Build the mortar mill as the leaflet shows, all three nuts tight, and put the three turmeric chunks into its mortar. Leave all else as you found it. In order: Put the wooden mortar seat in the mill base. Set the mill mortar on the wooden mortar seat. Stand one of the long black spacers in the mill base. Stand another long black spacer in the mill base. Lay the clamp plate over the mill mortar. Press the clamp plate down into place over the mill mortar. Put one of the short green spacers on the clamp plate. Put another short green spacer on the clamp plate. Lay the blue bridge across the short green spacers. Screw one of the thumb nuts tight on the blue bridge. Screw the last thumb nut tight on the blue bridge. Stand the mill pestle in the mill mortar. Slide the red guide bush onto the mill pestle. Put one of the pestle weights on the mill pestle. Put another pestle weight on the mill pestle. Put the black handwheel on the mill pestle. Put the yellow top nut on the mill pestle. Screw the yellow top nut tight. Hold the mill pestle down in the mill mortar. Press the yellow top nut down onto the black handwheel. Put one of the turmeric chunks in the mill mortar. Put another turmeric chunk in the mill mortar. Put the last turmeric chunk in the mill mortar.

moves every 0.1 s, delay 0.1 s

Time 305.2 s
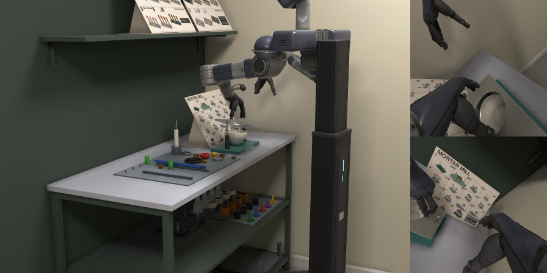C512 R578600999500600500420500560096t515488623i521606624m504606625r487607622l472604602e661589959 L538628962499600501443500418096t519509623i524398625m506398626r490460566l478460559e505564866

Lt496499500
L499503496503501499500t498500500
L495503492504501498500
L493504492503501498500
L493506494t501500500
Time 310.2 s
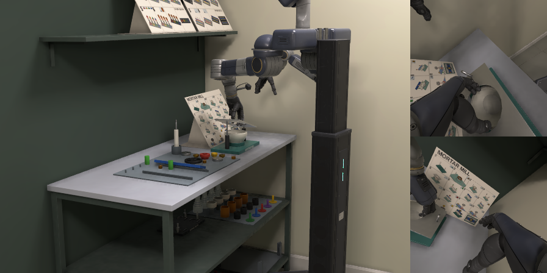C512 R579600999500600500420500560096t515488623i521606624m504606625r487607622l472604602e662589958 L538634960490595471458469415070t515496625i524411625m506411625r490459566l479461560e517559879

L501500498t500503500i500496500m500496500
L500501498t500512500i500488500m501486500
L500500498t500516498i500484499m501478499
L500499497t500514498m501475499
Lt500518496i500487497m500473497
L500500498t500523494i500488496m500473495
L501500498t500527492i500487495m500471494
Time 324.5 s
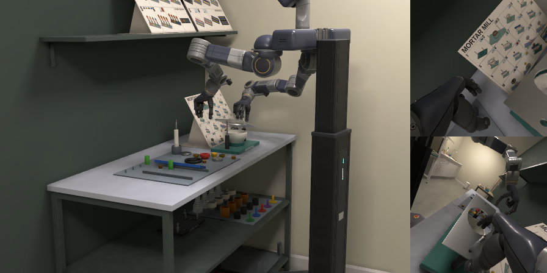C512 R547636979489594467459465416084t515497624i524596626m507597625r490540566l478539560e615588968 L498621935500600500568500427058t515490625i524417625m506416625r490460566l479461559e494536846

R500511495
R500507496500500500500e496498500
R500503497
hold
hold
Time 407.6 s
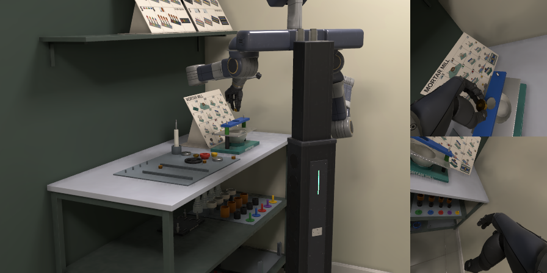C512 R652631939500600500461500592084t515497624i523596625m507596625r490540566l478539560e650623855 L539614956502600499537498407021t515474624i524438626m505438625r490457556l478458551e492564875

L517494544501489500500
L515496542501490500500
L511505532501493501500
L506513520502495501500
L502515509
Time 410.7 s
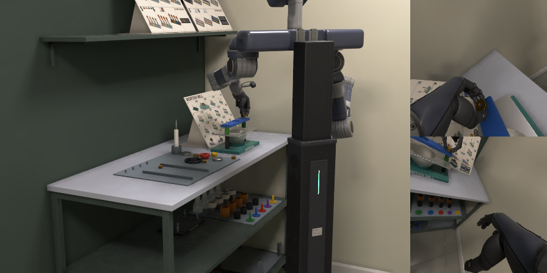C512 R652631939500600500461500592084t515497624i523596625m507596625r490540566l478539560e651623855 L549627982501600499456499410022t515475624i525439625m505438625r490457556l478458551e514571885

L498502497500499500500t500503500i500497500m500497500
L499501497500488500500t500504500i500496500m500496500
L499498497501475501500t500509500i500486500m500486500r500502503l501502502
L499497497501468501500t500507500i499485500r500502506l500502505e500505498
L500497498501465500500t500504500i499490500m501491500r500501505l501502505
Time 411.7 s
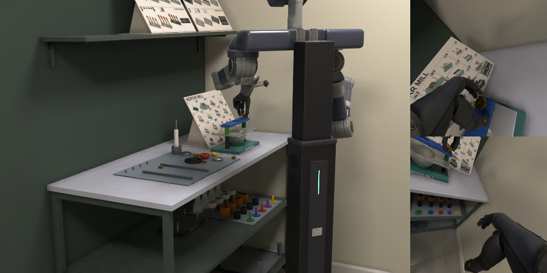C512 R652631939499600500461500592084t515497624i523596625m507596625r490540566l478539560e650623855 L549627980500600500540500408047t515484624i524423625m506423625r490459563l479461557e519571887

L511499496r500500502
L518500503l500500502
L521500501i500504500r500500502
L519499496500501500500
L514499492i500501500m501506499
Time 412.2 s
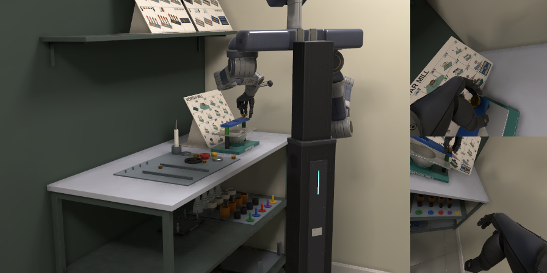C512 R652631939500600500461500592084t515497624i523596625m507596625r490540566l478539560e650623855 L554627979500600500542500409049t515484624i524423626m506417626r490459566l478461560e522571887

L508500488i500499500m500508499e497499500
L503500486i500499500m500509499
L498500486m499510498
L492500486
L485500487m498505499
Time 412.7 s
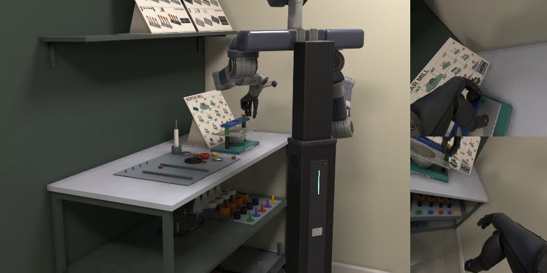C512 R652631939499600500461500592084t515497624i523596625m507596625r490540566l478539560e650623855 L558627974500600501540501408046t515484624i524423626m508424625r490459566l478461560e520571887

L477501488
L475502491m498498501
L479502496m499495501
L482502502m500495501
L486502506i499493500m501496501
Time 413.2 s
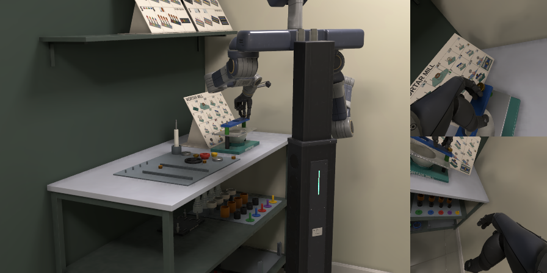C512 R652631939500600500461500592084t515497624i523596625m507596625r490540566l478539560e650623855 L549627970500600501540501409041t515484624i524429625m505426624r490459566l478461560e511573883

L491501509i500490501
L496500511i501489501
L502500511i501490501m500499500
L507500511i501493500
L514499510i501496500
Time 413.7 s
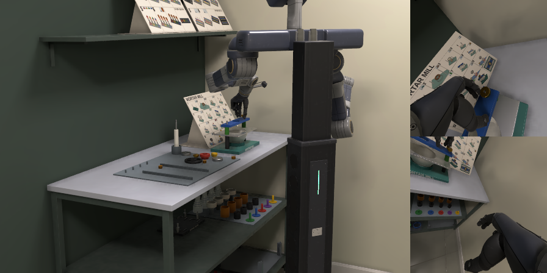C512 R652631939500600500461500592084t515497624i523596625m507596625r490540566l478539560e651623855 L546628975500600500542500409048t515484624i523419626m506423625r490459566l478461560e512573884

L519498509i501500500
L520498505i501502500e521493508
L518499501i500505500
L516500496i500505500m501505499
L512500492m501507499
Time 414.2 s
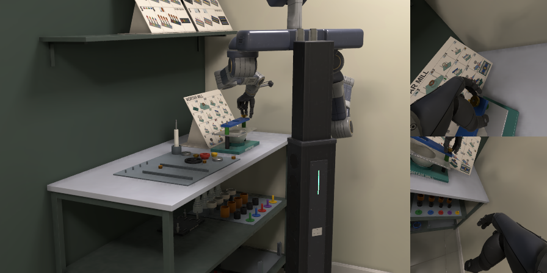C512 R652631939500600500461500592084t515497624i523596625m507596625r490540566l478539560e650623855 L555628979500600500541500409051t515484624i524420626m506417626r490459566l478461560e522570888

L507499488m500508499
L502499486m500509499
L497500486m499509498
L492500486
L485500486
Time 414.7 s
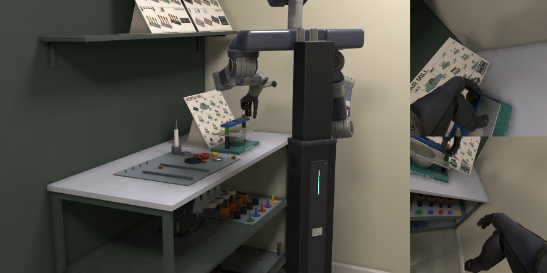C512 R652631939499600500461500592084t515497624i523596625m507596625r490540566l478539560e650623855 L558627974500600501540500408046t515484624i524422626m508425625r490459566l478461560e520572887

L477501487m498501500
L474502491m498498501
L478503496m499496502e486500495
L481502501i499496500m500495501
L485502506i499493501m501496501
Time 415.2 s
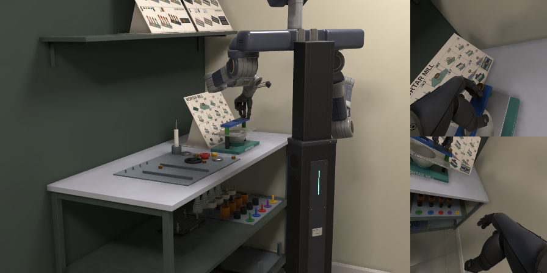C512 R652631939500600500461500592084t515497624i523596625m507596625r490540566l478539560e651623855 L550627970500600501540501408041t515484624i524429625m506426625r490459566l478461560e511573883

L489502509i500490501
L494501511i501488501
L499500509i501487501
Li502490500
hold
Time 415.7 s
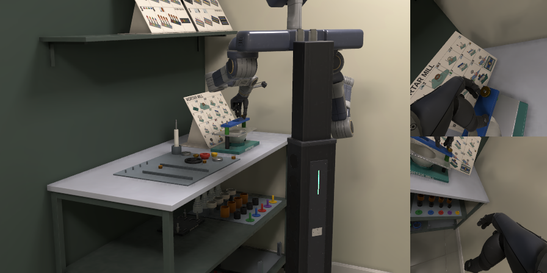C512 R652631939500600500461500592084t515497624i523596625m507596625r490540566l478539560e651623855 L545628974500600500541500409048t515484624i523419625m506423625r490459566l478461560e512572884

Li501499500
L499499498i501502500
L501499501i500504500
L505500506i500505500
L511500509i500506500
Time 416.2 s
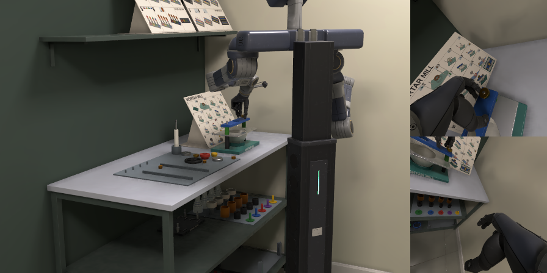C512 R652631939500600500461500592084t515497624i523596625m507596625r490540566l478539560e651623855 L546628975500600500541500409049t515484624i524417625m506423625r490459566l478461560e513572884

L519499509i500506500
L522499505i500506500
L519499500
L515499496i500501500
L510500491i500499500m500507499
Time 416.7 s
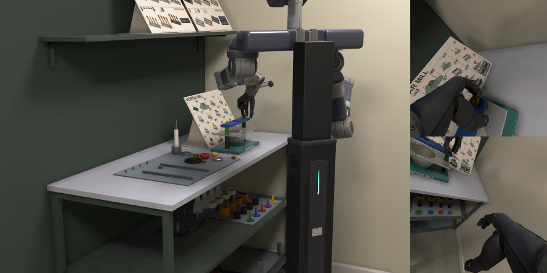C512 R652631939500600500461500592084t515497624i523596625m507596625r490540566l478539560e651623855 L555628979500600500541500409049t515484624i524424625m506418626r490459566l478461560e522571888

L507500488m500508498
L502500486e493500498
L497500486m499508498
L491500486m499506499
L485501486
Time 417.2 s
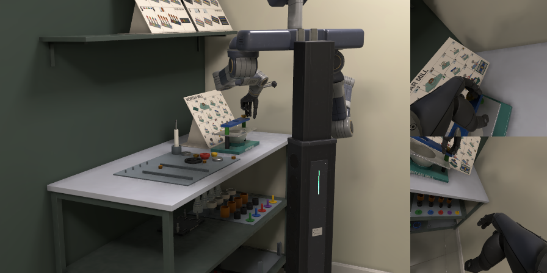C512 R652631939500600500461500592084t515497624i523596625m507596625r490540566l478539560e650623855 L558627974500600501540500408046t515484624i524423625m507424625r490459566l478461560e520571887

L477502487m498502500
L475502491m498498501
L477503496m499496501
L480502501m500496501
L485502505i500492501m501496501
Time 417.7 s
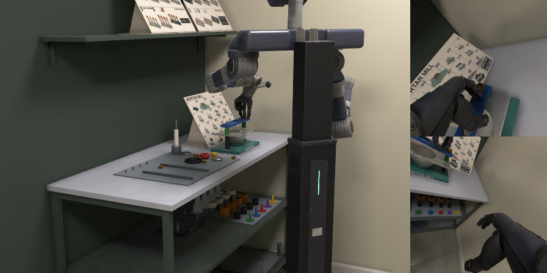C512 R652631939500600500461500592084t515497624i523596625m507596625r490540566l478539560e650623855 L549627970500600501540501408041t515484624i524430624m505426625r490459566l478461560e511574883

L490502509i500490501
L495501511i500488501
L501501512i501487501
L506500511i502489501
L513499510e517493508
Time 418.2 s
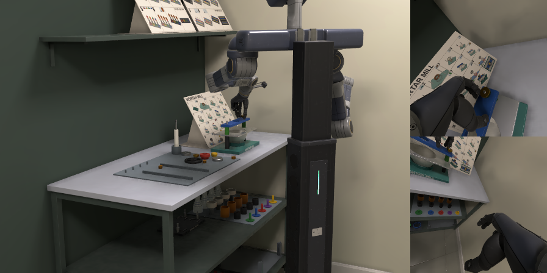C512 R651631939500600500461500592084t515497624i523596625m507596625r490540566l478539560e650623855 L546628975500600500541500409048t515484624i522420625m506423625r490459566l478461560e513573884

L519499508i502498500
L519499505i500505500
L519499501i500506500
L515499496i499506500m501505499
L511500491
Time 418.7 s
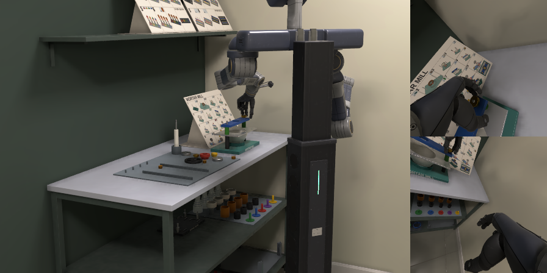C512 R652631939500600500461500592084t515497624i523596625m507596625r490540566l478539560e650623855 L555628979500600500541500409050t515484624i524421626m506418626r490459566l478461560e523570888

L507500488m500508498
L502500486
L497500485m499508498
L491500486m499507499
L484500486
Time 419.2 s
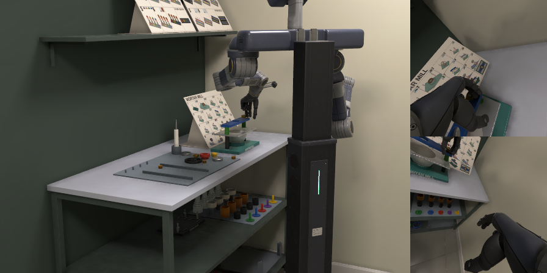C512 R652631939499600500461500592084t515497624i523596625m507596625r490540566l478539560e650623855 L558628974500600501540500408046t515484624i523422626m507424624r490459566l478461560e520572887

L477501486m499501500e478502492
L475502490m499497501e480501493
L477502496m499495501e486501494
L481502501i500496500m500496501
L485501506i500493500m500497501
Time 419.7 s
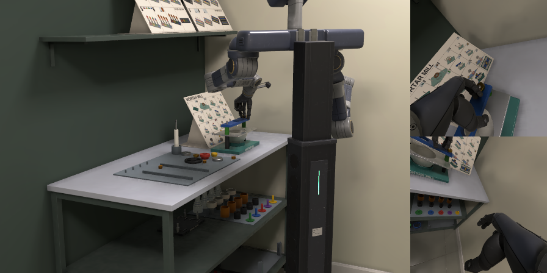C512 R652631939500600500461500592084t515497624i523596625m507596625r490540566l478539560e651623855 L549628969500600501540500408042t515484624i523429625m506425625r490459566l478461560e510573883

L490501509i500491501
L494501511i501489501m500499500
L499501512i502486502
L505501514i503484502
L514501514i503483501
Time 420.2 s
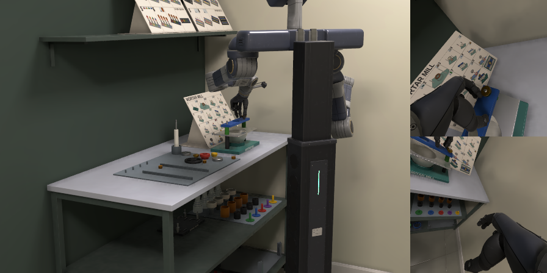C512 R651631939500600500461500592084t515497624i523596625m507596625r490540566l478539560e651623855 L545628974500600500542500409044t515484624i522428625m506423625r490459566l478461560e512572884

L522500512i503491500
L514498509i500501500
L497498507i499506500
L487498504501495500500i499508500
L490499501501486500500
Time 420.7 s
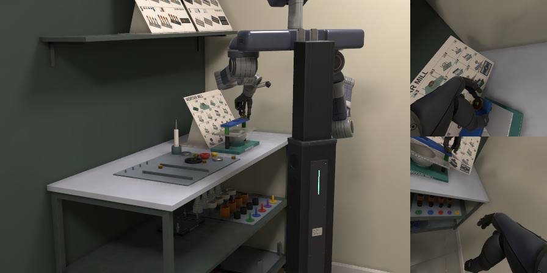C512 R652631939499600500461500592084t515497624i523596625m507596625r490540566l478539560e650623855 L550628981500600500542500409049t515484624i524419626m506423625r490459566l478461560e522571888

L498499500500485500500i500503500
L501499499500492500500
hold
hold
hold
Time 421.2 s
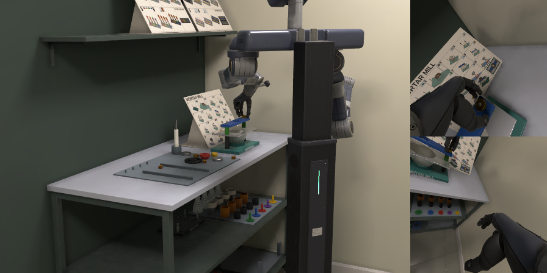C512 R652631939499600500461500592084t515497624i523596625m507596625r490540566l478539560e650623855 L549628982500600500556500417047t515484624i524423626m506423625r490459566l478461560e527569889

hold
hold
L499499498
L499499498
hold
hold
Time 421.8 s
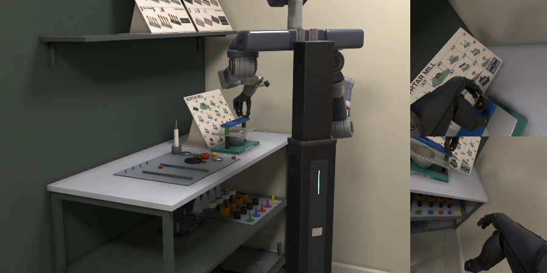C512 R652631939500600500461500592084t515497624i523596625m507596625r490540566l478539560e650623855 L548628981500600500556500417047t515484624i524423626m506423625r490459566l478461560e526569889

L498499500t500492500i500509500m500508500
L498499501t500488500i500513500m500512500
L499499500t500489500i500513500m500512500
Lt500489500i500507500m500511500
Lt501502500i500506500m500505500
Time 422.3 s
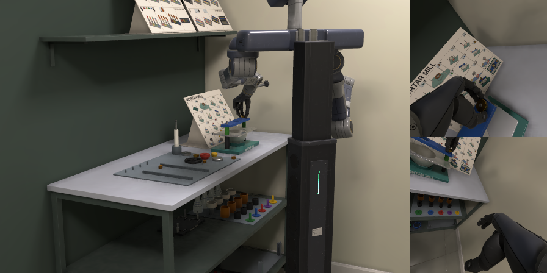C512 R652631939500600500461500592084t515497624i523596625m507596625r490540566l478539560e650623855 L548628982500600500556500417026t514476625i524435626m506435625r490459566l478461560e527569889

Lt501499499i500502499m500502500
Lt502486496i499507498m500504498r500500499l501500499
Lt502472491i498511496m500509495r500500497l501500497
Lt503469490i497513496m500511495
L499499499500502500500t504467488i497514494m499512494r500500497l501500497
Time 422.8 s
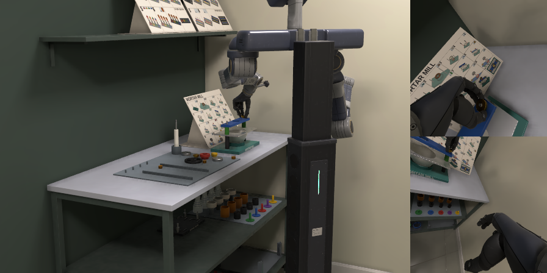C512 R652631939500600500461500592084t515497624i523596625m507596625r490540566l478539560e650623855 L548628982500600500556500417021t514474624i524438625m506439624r490459564l479461558e527569889

L499499499500516500500t504467488i497516494r500500497l501500497e484501498
L498499499500530500500
L498499499500537500500t502468488i498515495r499500497l500500498
L499499499500539500500t499469489m501510496r499500497l500500498
L499499499501538500500t497471489m501509496l500500498
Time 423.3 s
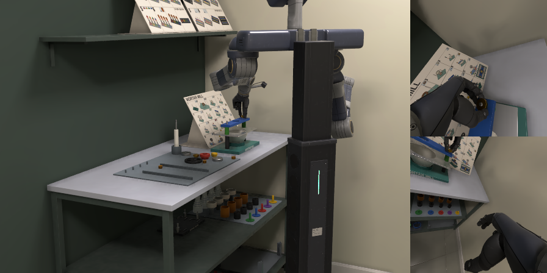C512 R652631939500600500461500592084t515497624i523596625m507596625r490540566l478539560e651623855 L548628982500600499514499401020t519473624i525437626m505440624r490460560l479461554e517571886

L499499500501535499500t496473490i497515494m501508496r500499497l500499498
L499499499501523499500t495474491i497514495e498501500
L499499499501509500500t494475491m500508496l500499499
Lr500499499l500499499
hold
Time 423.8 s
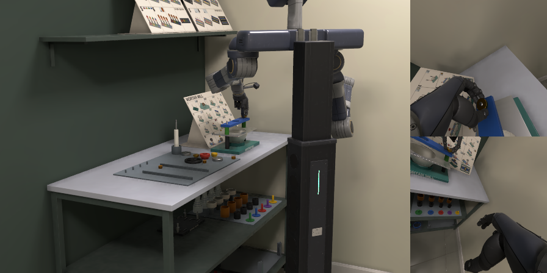C512 R652631939500600500461500592084t515497624i523596625m507596625r490540566l478539560e651623855 L548628982500600500474500404020t519473624i525437625m506439624r490459557l479460552e513573884

L499499499500502500500
L499499499500510500500t493475491r500499499l500499499
L499499499500517500500
L499499499501514500500t492475491
hold
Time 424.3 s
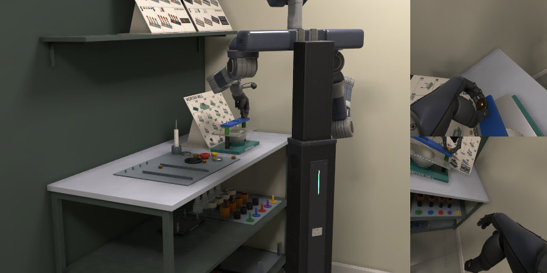C512 R652631939500600500461500592084t515497624i523596625m507596625r490540566l478539560e650623855 L548628982500600500459500409020t519473624i525437625m506439624r490458556l478458550e515573884

Lt491475491i497513496m500508497
hold
Lt496480494i498511496m500507497
L498499499500501500500t496492498i500504499m500503499
L498500499t500501500i501500500m500500499
Lt499502500i500498500m500498500
Lt499503500i500497500m500496500
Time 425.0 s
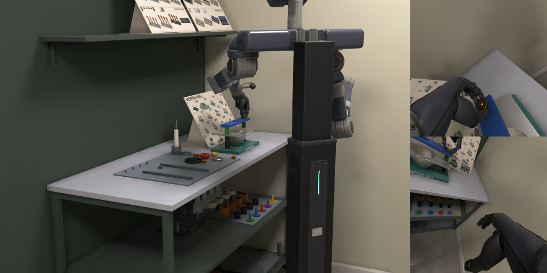C512 R652631939500600500461500592084t515497624i523596625m507596625r490540566l478539560e651623855 L548628982500600500457500410022t521474624i525436626m506439624r490457556l478458550e515573885

Lt499503499i500496499m500495500
L499498498t497510500i499488500m500488501r500502503l500501501
L500487498t496516500i499483500m500483501r500502506l501502505
L499474497t496511500m500485501r500501505l500502504
L490472485500498500500i500493500r500500503l501501506
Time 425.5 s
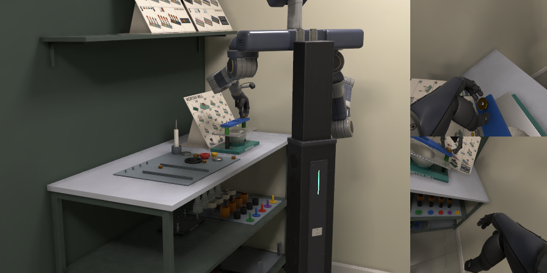C512 R652631939500600500461500592084t515497624i523596625m507596625r490540566l478539560e650623855 L548627982500600500456500410045t518485624i524424626m506426625r490459558l478459552e514573885

L478480471500495500500t499500500r500500502e459502481
L470493462500493499500r500500502l501501504e454509472
L467505458499493499500t499499500r500500502l500500502e458514466
L466510457499493500500r500500502
L467511457499492500500r500500502l500500501
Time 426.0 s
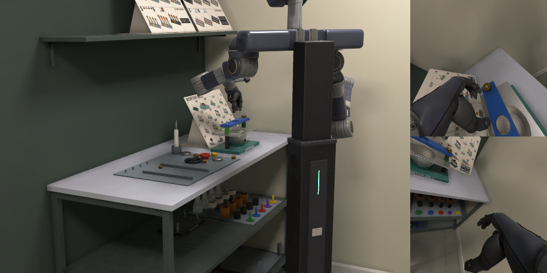C512 R652631939500600500461500592084t515497624i523596625m507596625r490540566l478539560e650623855 L536619968500600501465501406058t516490624i524417626m506417626r490459563l479461559e494575872

L468511458499492500500r500500502
L468511458499493500500e477515458
L467511458500493500500e480514456
L467511457499493500500e485515455
L468510457499493500500e489515454
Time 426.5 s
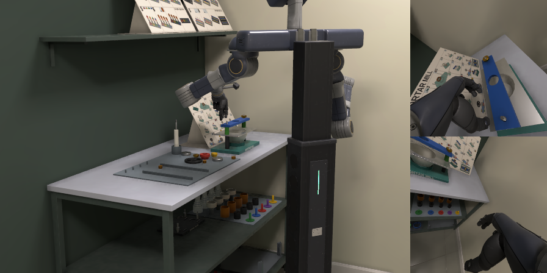C512 R652631939500600500461500592084t515497624i523596625m507596625r490540566l478539560e651623855 L518625945500600501479501402057t515489624i524417626m506417626r490459566l479461560e480585848

L468510458499492500500e493513453
L467511459499492500500e497512453
L468511459499493500500e500511453
L468513460500493500500e504511454
L469517461500493500500e509510455
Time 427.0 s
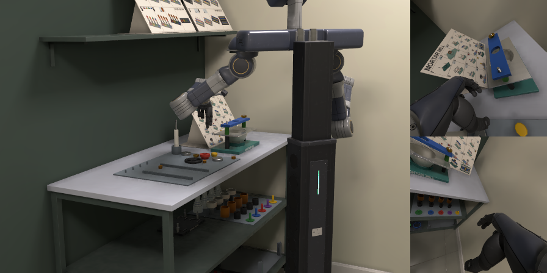C512 R652631939500600500461500592084t515497624i523596625m507596625r490540566l478539560e651623855 L500631922500600500494500400057t515489624i524417626m506417626r490459566l479461560e477593821

L474526466499494500500
L480535473499496500500
L487538483499497500500
L493535491
L498526496
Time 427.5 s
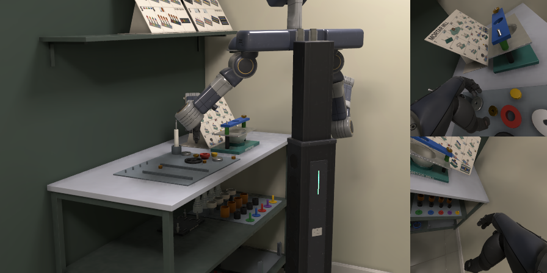C512 R652631939500600500461500592084t515497624i523596625m507596625r490540566l478539560e650623855 L487647905500600500504500400057t515489624i524417626m506417626r490459566l479461560e485600802

L500516499
L501508499
L501503499
hold
hold
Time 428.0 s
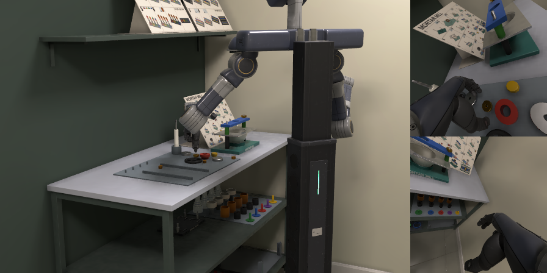C512 R652631939500600500461500592084t515497624i523596625m507596625r490540566l478539560e650623855 L486656905500600500504500400057t515489624i524417626m506417626r490459566l479461560e488603801

hold
hold
L501499500
L502499500
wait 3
L501504500t500495500i499505500m500505500
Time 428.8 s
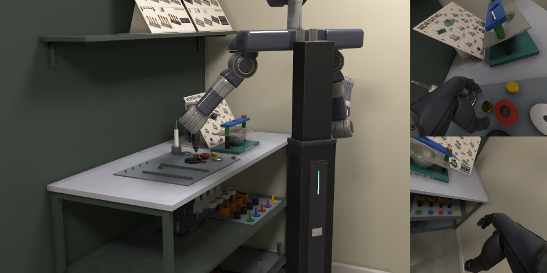C512 R652631939500600500461500592084t515497624i523596625m507596625r490540566l478539560e650623855 L486655905500600500504500400057t515489624i524417626m506417626r490459566l479461560e488603801

L501509500
L501512499501500500500t500495500m500505500e502502500
L501512499t500496500i500505500m500505500e502502499
L501510499t500496500i500506500m500505500
L501508499t500496500m500505500
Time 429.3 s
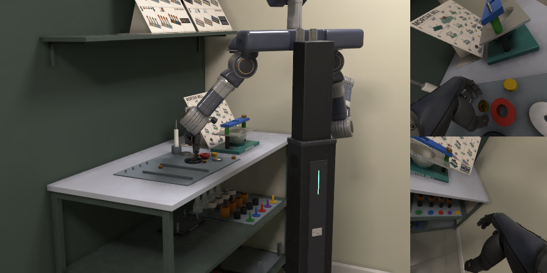C512 R652631939500600500461500592084t515497624i523596625m507596625r490540566l478539560e651623855 L487661905500600500504500400044t515483624i523424626m506424626r490459566l479461560e489604801

L500505499t500496500i500506500m500505500
L500503500t500496500i500506500m500505500
Lt500496500i500506500m500505500
Lt500496500i500506500m501505500
Lt500496500i500506500m501506500
